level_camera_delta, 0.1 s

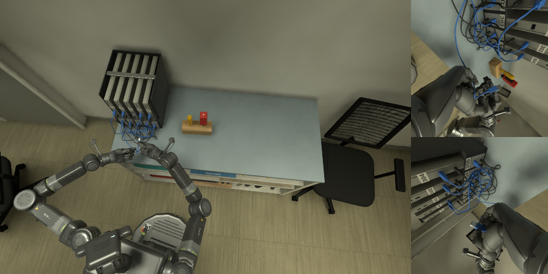R -367 1135 399, -92 -27 30, -14 91 39, 3, tips 19 33 106, 18 58 108, 6 45 63, -10 43 55, -22 42 51. L -379 1149 369, 96 -18 21, -10 -93 -36, 18, tips 17 -23 106, 17 -70 108, 6 -43 74, -10 -40 66, -22 -39 59. Base. Camera 1354, 1 93 36, 100 -1 0

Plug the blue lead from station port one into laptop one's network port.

R500500500500500500497t499504497i501494497m500500500r500500501l500500500 L505499502500501498501t500500500i500500500m500500500r500501500l501500500 B500500500
